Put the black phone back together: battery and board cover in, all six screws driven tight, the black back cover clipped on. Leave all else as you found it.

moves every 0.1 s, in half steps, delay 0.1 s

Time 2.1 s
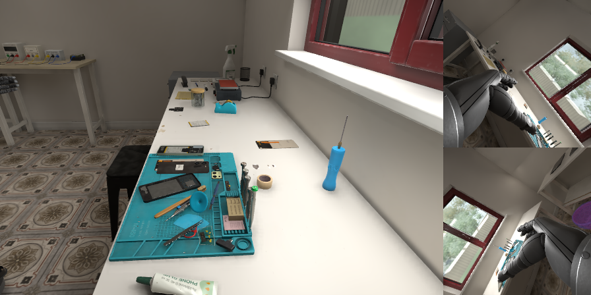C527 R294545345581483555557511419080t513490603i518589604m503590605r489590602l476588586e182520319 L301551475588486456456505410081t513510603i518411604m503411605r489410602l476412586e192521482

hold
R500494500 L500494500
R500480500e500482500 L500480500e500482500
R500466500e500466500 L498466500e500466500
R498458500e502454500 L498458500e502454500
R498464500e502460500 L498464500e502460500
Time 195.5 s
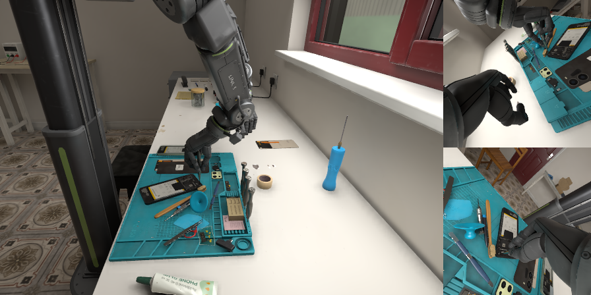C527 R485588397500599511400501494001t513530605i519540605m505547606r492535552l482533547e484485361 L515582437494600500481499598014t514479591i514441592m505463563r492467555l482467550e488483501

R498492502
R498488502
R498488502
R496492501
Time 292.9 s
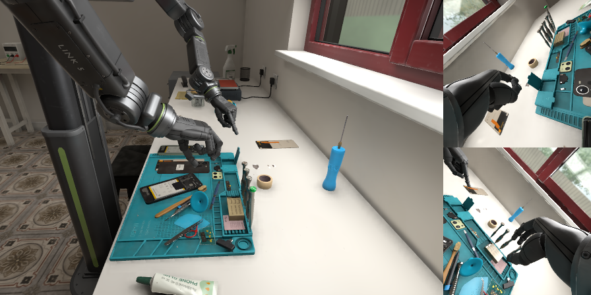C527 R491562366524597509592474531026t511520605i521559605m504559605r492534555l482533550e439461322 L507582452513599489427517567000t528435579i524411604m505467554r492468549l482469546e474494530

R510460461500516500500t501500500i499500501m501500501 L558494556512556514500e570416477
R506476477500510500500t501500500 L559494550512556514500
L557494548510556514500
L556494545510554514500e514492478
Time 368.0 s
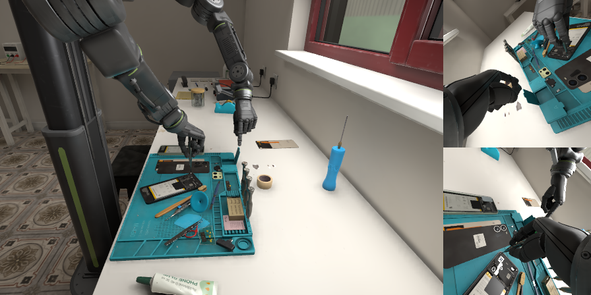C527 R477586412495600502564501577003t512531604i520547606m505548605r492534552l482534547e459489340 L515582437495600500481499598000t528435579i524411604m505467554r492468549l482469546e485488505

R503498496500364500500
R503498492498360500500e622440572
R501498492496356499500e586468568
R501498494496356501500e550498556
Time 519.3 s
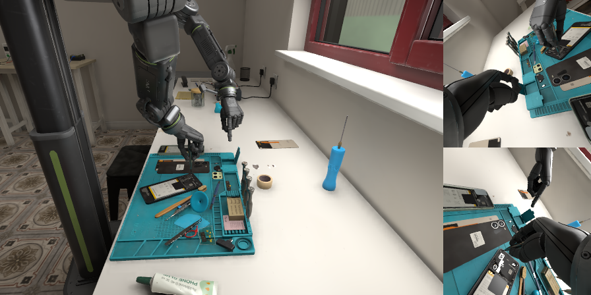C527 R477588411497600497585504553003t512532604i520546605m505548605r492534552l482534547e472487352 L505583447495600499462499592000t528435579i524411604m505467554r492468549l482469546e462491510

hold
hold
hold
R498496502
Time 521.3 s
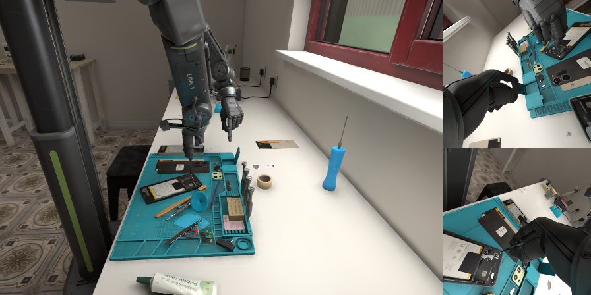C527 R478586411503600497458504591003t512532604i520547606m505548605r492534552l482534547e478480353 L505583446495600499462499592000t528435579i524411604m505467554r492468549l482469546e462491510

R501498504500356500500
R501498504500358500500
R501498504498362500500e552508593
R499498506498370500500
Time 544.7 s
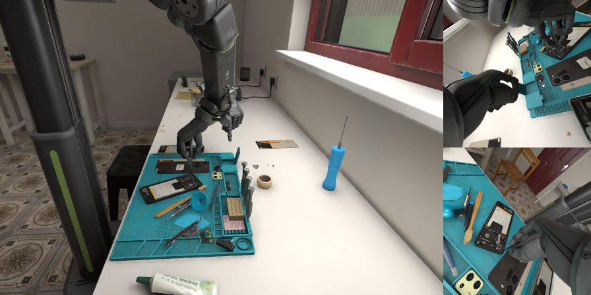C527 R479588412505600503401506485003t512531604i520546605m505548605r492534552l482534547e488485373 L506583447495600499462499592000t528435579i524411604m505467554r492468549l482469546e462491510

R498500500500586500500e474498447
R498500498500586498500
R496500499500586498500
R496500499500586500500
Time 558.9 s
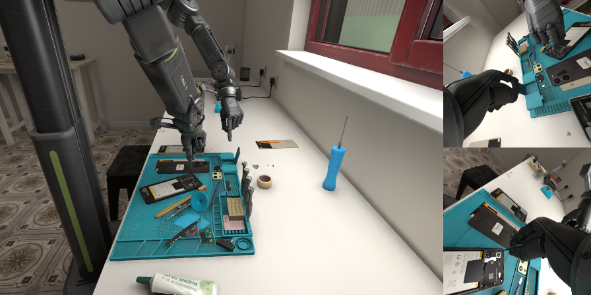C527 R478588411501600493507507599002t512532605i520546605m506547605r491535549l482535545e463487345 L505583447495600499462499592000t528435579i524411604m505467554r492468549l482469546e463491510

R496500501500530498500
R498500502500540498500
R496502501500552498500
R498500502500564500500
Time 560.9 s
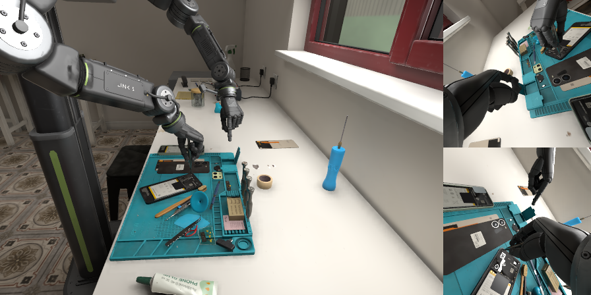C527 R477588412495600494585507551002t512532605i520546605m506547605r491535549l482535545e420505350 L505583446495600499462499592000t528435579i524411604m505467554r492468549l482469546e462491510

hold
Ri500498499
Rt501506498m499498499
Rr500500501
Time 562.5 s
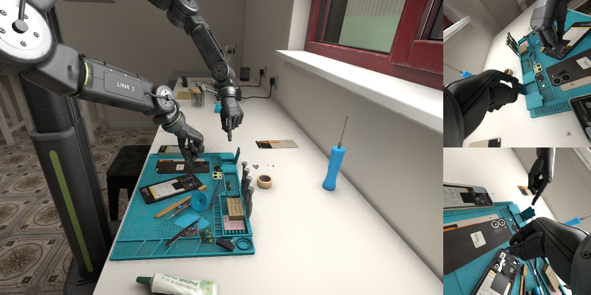C527 R477588411495600494585508552002t513532605i521547606m505548606r491534551l482534547e420505350 L505583447495600499462499592000t528435579i524411604m505467554r492468549l482469546e462491510

R498490502500482500500
R496494501500464500500t500504499i499497499
R498496500500448500500
R498498500500436500500
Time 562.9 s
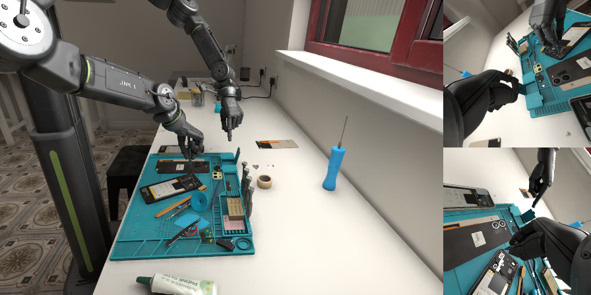C527 R477587412496600493579508561002t513532605i521547606m505548606r491534551l482534547e426502346 L505583447495600499462499592000t528435579i524411604m505467554r492468549l482469546e462491510

R498498500500426500500i499498499
R498498498500416500500
R498498498500408502500
R499498494500400502500
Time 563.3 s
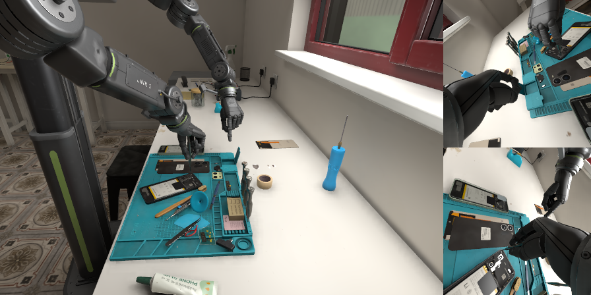C527 R477587412499600492547507588003t513532605i520547605m505548606r491534551l482534547e445494342 L505583446495600499462499592000t528435579i524411604m505467554r492468549l482469546e462491510

R501498492498396502500e651434528
R506498489498396500500
R506498491498390500500
R505496497500376500500
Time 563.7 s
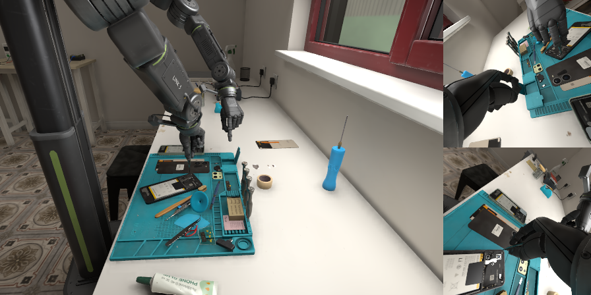C527 R477587411503600491492509599003t513532605i520547605m505548606r491534551l482534547e467485347 L506583447495600499462499592000t528435579i524411604m505467554r492468549l482469546e462491510

R502496502500364500500
R499494508502356502500
R499496508502356502500t499504499e554516571
R499496506500358502500e555514575
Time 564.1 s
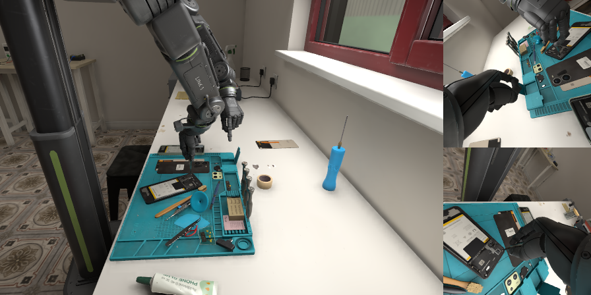C527 R478587411509600495428510569003t513532605i520547605m505548606r491534551l482534547e475487355 L505583446495600499462499592000t528435579i524411604m505467554r492468549l482469546e462491510

R499498504500364500500
R499498504498372500500
R500498502498382500500e542506569
R500498502498392500500
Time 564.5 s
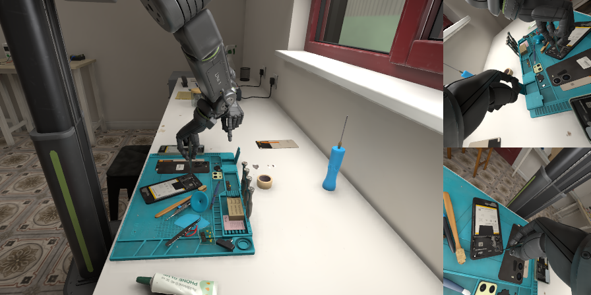C527 R478587411510600503400509502003t512532605i520547605m505548606r491534551l482534547e482488366 L506583447495600499462499592000t528435579i524411604m505467554r492468549l482469546e462491510

R500498502498402500500e535496560
R499498504498414500500
R499498504498424498500
R497498504498434498500
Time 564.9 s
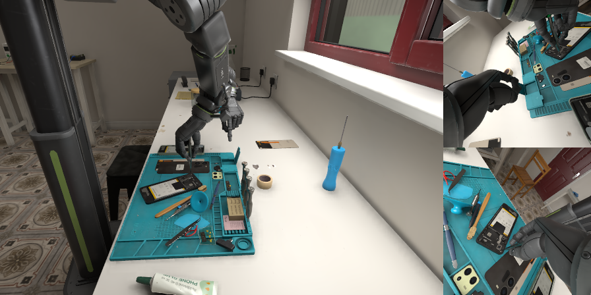C527 R478587412507600507413510451003t512532605i520547605m505548606r491534551l482534547e487488374 L506583447495600499462499592000t528435579i524411604m505467554r492468549l482469546e462491510

R498498502500446500500
R498498502500466500500
hold
hold
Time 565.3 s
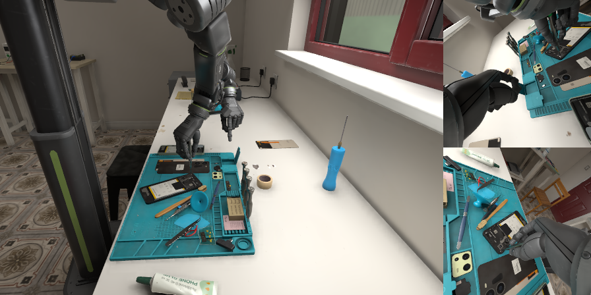C527 R478587412505599509430510429003t512532605i520547605m505548606r491534551l482534547e488488377 L506583447495600499462499592000t528435579i524411604m505467554r492468549l482469546e462491510

hold
hold
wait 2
Re508494511
Re517484521
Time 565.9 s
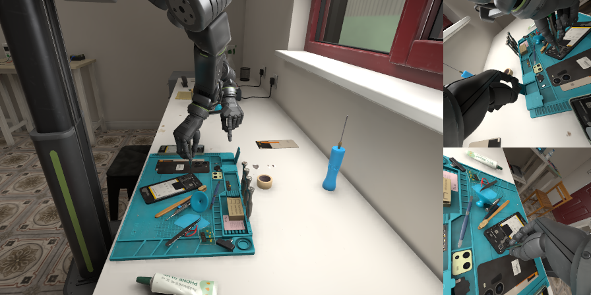C527 R478587412505599509431510428003t512532605i520547605m505548606r491534551l482534547e488488377 L506583446495600499462499592000t528435579i524411604m505467554r492468549l482469546e462491510

R498498502e526476530
Re527472535
hold
hold
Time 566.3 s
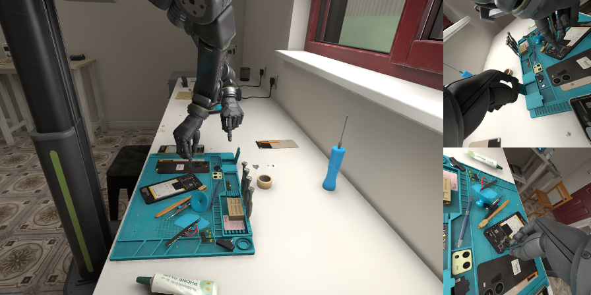C527 R478587412505599509431510428003t512532605i520547605m505548606r491534551l482534547e492484382 L506583447495600499462499592000t528435579i524411604m505467554r492468549l482469546e462491510

hold
hold
hold
R501498494500508500500e494504485
R504496486500520500500e487506468
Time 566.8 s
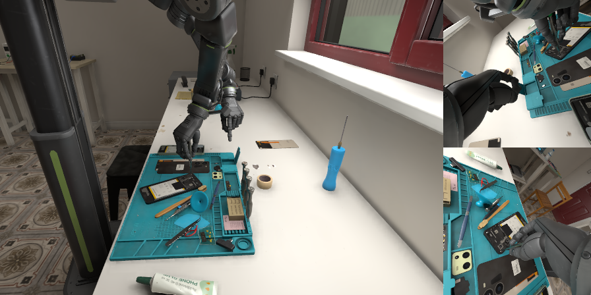C527 R478587412505599509431510428003t512532605i520547605m505548606r491534551l482534547e492483382 L506583446495600499462499592000t528435579i524411604m505467554r492468549l482469546e462491510

R509492471500536500500
R511490457500550500500
R517488446500566498500
R520486438500578498500
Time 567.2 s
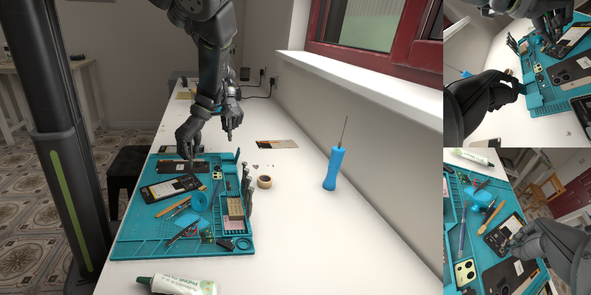C527 R480586407507599508418510444003t512532605i520547605m505548606r491534551l482534547e489483372 L506583447495600499462499592000t528435579i524411604m505467554r492468549l482469546e462491510

R522486435500584498500
R523486433500588498500
R523484433500588498500
R523484431500590500500
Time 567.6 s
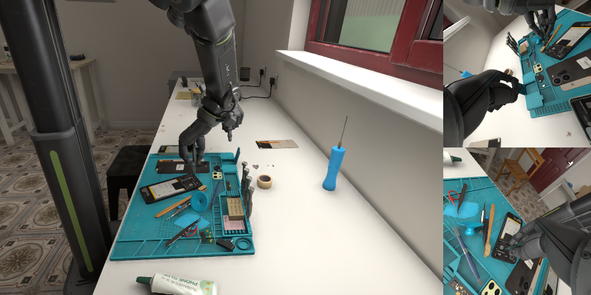C527 R484584396510599504401511486003t512532605i520547605m505548606r491534551l482534547e483479359 L506583446495600499462499592000t528435579i524411604m505467554r492468549l482469546e462491510

R521484430500588500500e458474435
R521484430500588498500e459474439
R523484431500588498500e458474445
R523484433500588498500e454476446
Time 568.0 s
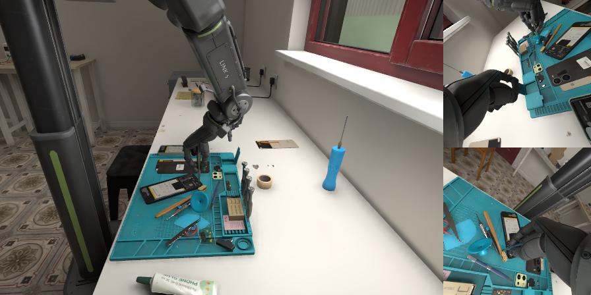C527 R487582385511599498407511535003t512532605i520547605m505548606r491534551l482534547e476475348 L505583446495600499462499592000t528435579i524411604m505467554r492468549l482469546e462491510

R523484433500588498500e457478453
R523486433500588498500
R523486433500588500500
R523484433500590500500
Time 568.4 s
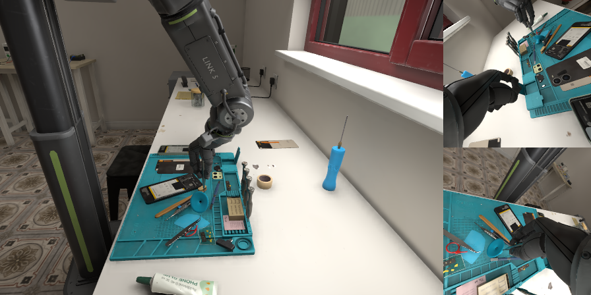C527 R491580374509599493435511575003t512532605i520547605m505548606r491534551l482534547e469471341 L505583446495600499462499592000t528435579i524411604m505467554r492468549l482469546e462491510

R523484433500588500500
R523484433500588498500
R523484433500588498500
R523486433500588498500t500504498m501498498
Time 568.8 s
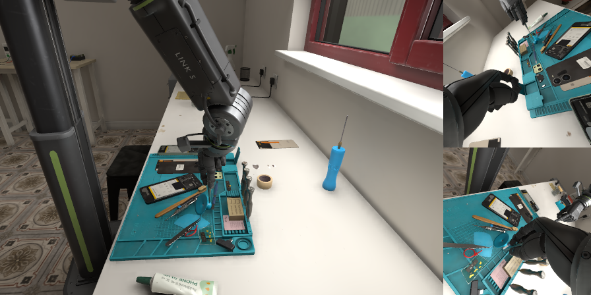C527 R495577363505599490479511597003t512532605i520547605m505548606r491534551l482534547e462468336 L506583446495600499462499592000t528435579i524411604m505467554r492468549l482469546e462491510

R526486439500590500500
R531486446498590500500e470490483
R540488464498588500500e476496488
R549492481500588500500e479506493
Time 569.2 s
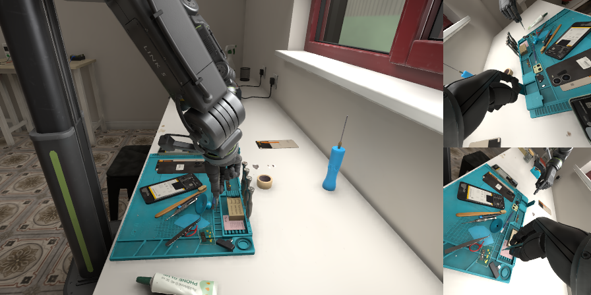C527 R500576353499599488528511595003t512532604i520547605m506548605r491534551l482534547e457466333 L506583447495600499462499592000t528435579i524411604m505467554r492468549l482469546e462491510

R557500499500588498500e490516498
R559508509500588498500e499522506
R554522515498588498500e512528514
R548536516500586498500
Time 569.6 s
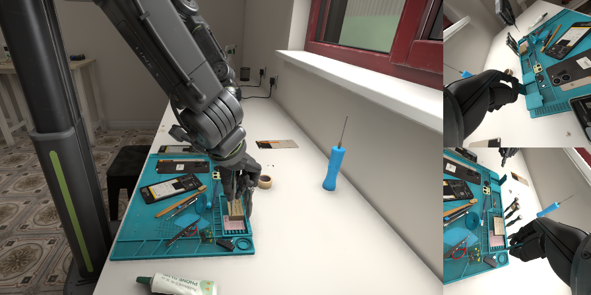C527 R508576351493599490570512571003t512532604i520547605m506548605r491534551l482534547e456469333 L505583446495600499462499592000t528435579i524411604m505467554r492468549l482469546e462491510

R540540516500578498500
R532540515500566498500
R525530510498550498500
R517522505498536498500e544508529
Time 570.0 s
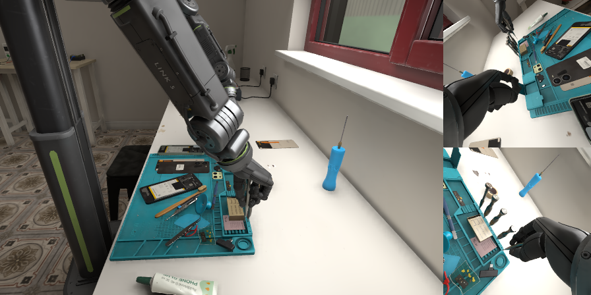C527 R515583354490599494593512535003t512532604i520547605m506548605r491534551l482534547e464472338 L506583446495600499462499592000t528435579i524411604m505467554r492468549l482469546e462491510

Rt501505499m499498500
R504504501
hold
hold
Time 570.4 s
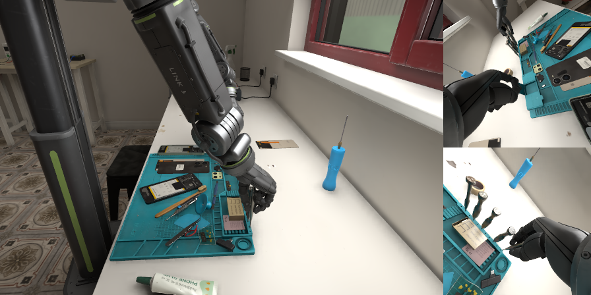C527 R517585354490599495597511524003t512532604i520547605m505548605r491534551l482534547e467472340 L506583446495600499462499592000t528435579i524411604m505467554r492468549l482469546e462491510

hold
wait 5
R497500504
R499502506498500502500
R499506506
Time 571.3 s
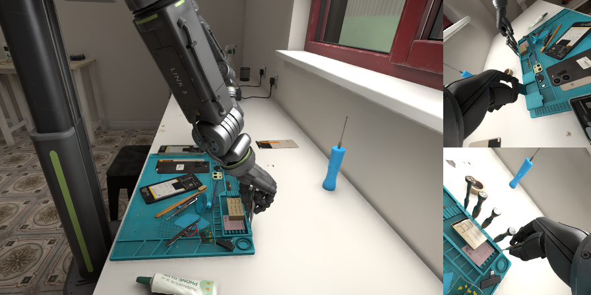C527 R517585354490599495596511524002t512532605i520547605m505548605r491534551l482534547e467473340 L505583446495600499462499592000t528435579i524411604m505467554r492468549l482469546e462491510

R499506504
hold
hold
hold
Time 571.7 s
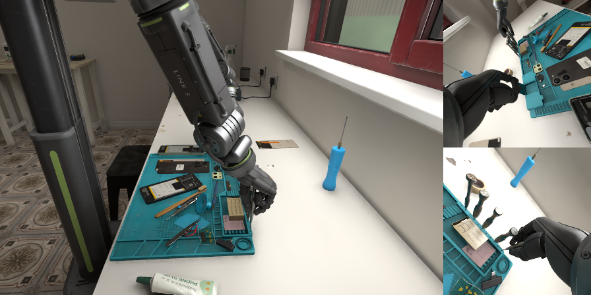C527 R517587354489599494596512524002t512532605i520547605m505548605r491534551l482534547e468473341 L506583446495600499462499592000t528435579i524411604m505467554r492468549l482469546e462491510

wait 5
R498498502
R498500502
R498504502
R498504502
R498506502
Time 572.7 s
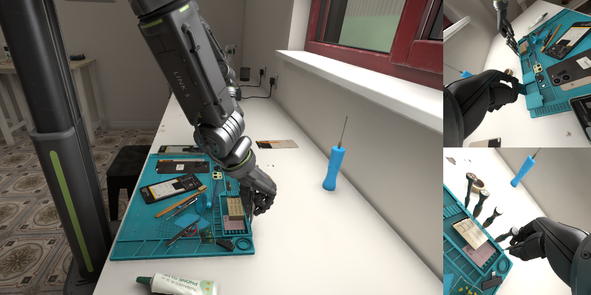C527 R517587354489599494596512524002t512532605i520547605m505548605r491534551l482534547e468474342 L506583446495600499462499592000t528435579i524411604m505467554r492468549l482469546e462491510

R496504499
hold
R498502502
hold
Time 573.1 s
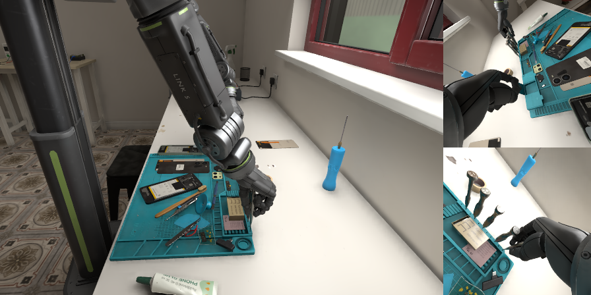C527 R517588354489599494596512524002t512532605i520547605m505548605r491534551l482534547e468475342 L505583447495600499462499592000t528435579i524411604m505467554r492468549l482469546e462491510

hold
hold
hold
hold
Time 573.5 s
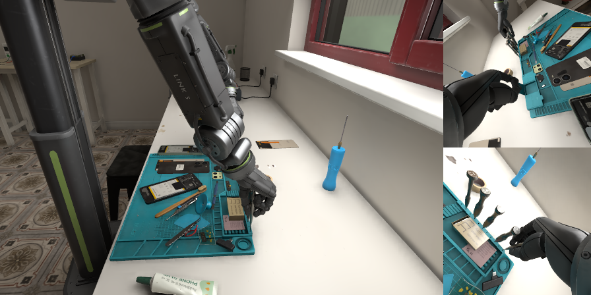C527 R517588354489599494596512524002t512532605i520547605m505548605r491534551l482534547e468475342 L505583447495600499462499592000t528435579i524411604m505467554r492468549l482469546e462491510

hold
hold
R498496500
R498492500
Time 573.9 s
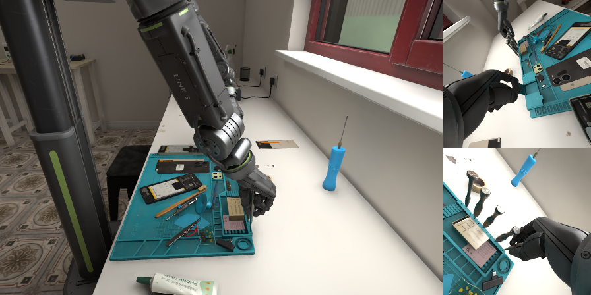C527 R517588354489599494596512524002t512532605i520547605m505548605r491534551l482534547e468475342 L505583447495600499462499592000t528435579i524411604m505467554r492468549l482469546e462491510

R498490500
hold
hold
hold
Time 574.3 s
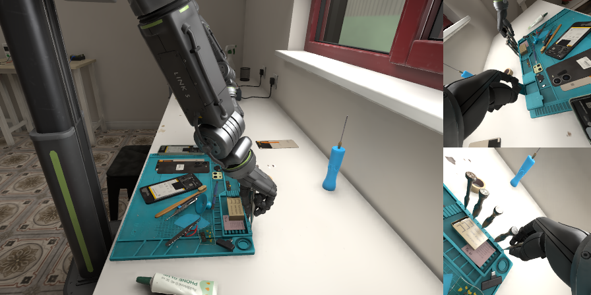C527 R517587354489599494596512524002t512532605i520547605m505548605r491534551l482534547e468474341 L506583446495600499462499592000t528435579i524411604m505467554r492468549l482469546e462491510

R498496502
hold
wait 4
R498496502500502502500
hold
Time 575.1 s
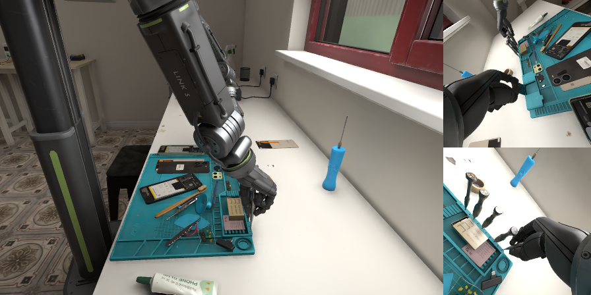C527 R517587354489599494596512523002t512532605i520547605m505548605r491534551l482534547e468473341 L505583446495600499462499592000t528435579i524411604m505467554r492468549l482469546e462491510

hold
hold
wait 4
R498500502
R498504502
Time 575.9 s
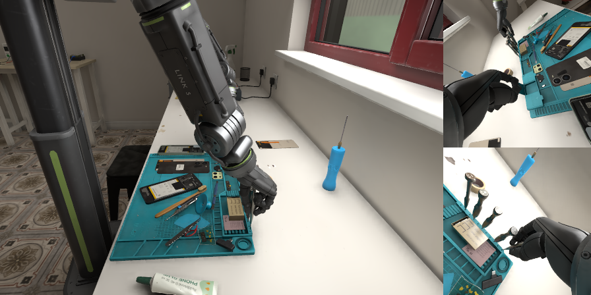C527 R517587354488599494596513523002t512532605i520547605m505548605r491534551l482534547e469473342 L506583446495600499462499592000t528435579i524411604m505467554r492468549l482469546e462491510

R498506502
R498506502
hold
hold
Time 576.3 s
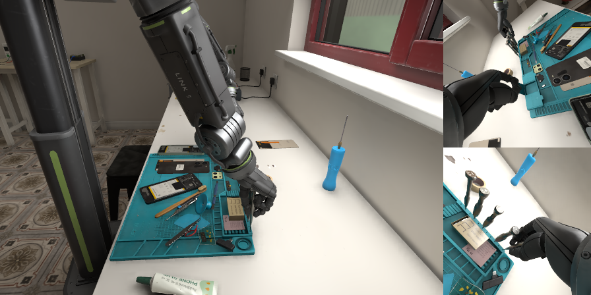C527 R517588354488599494596513523002t512532605i520547605m505548605r491534551l482534547e469474342 L506583446495600499462499592000t528435579i524411604m505467554r492468549l482469546e462491510

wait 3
R498502502t499504499
R498506502
R498510502
R498510502
